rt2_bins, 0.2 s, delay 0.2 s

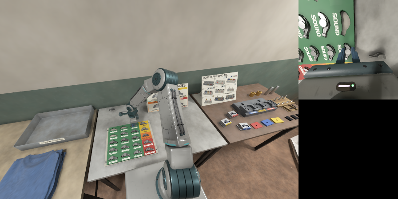R 526 143 29, 0 8 -100, 100 0 0, 19. Base. Camera 4 130 787, 71 -18 -68, -24 -97 0

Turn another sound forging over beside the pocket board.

0 128 128 129 128 128 128 157 128 128 128
